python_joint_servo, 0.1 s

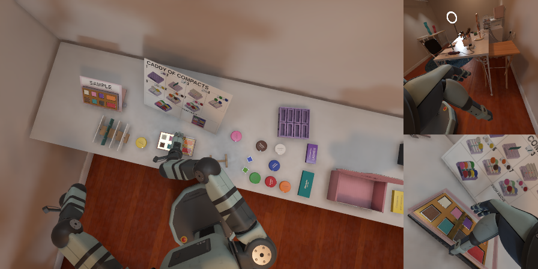R joints 94 -8 42 80 59 24 39, 540 -48 41, 9 8 -99, 84 -54 3, 81, tips 12 -14 102, 18 90 104, 3 89 105, -10 89 102. L joints 98 28 7 70 72 -33 126, 345 549 100, -4 57 -82, 100 -1 -6, 81, tips 12 14 102, 18 -89 104, 4 -93 104, -11 -93 101. Torso joints 825. Base. Camera 392 -143 1239, 12 -4 -99, -36 -93 -1
right.servo_j([1.641, -0.147, 0.725, 1.393, 1.036, 0.419, 0.677])
right.gripper.move(0.081)
right.move_thumb(0.012, -0.014, 0.102)
right.move_index(0.018, 0.090, 0.104)
right.move_middle(0.003, 0.089, 0.105)
right.move_ring(-0.010, 0.089, 0.102)
left.servo_j([1.714, 0.483, 0.120, 1.216, 1.255, -0.576, 2.205])
left.gripper.move(0.081)
left.move_thumb(0.012, 0.014, 0.102)
left.move_index(0.018, -0.089, 0.104)
left.move_middle(0.004, -0.093, 0.104)
left.move_ring(-0.011, -0.093, 0.101)
torso.move(0.825)
base.move(0.000, 0.000, 0.000)

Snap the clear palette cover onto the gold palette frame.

right.servo_j([1.623, -0.160, 0.715, 1.365, 1.030, 0.416, 0.664])
right.gripper.move(0.075)
right.move_thumb(0.011, -0.006, 0.104)
right.move_index(0.018, 0.087, 0.105)
right.move_middle(0.003, 0.088, 0.105)
right.move_ring(-0.010, 0.085, 0.102)
left.servo_j([1.715, 0.484, 0.121, 1.218, 1.256, -0.575, 2.206])
left.move_thumb(0.013, 0.014, 0.101)
left.move_index(0.018, -0.092, 0.102)
left.move_middle(0.004, -0.092, 0.104)
left.move_ring(-0.011, -0.092, 0.101)
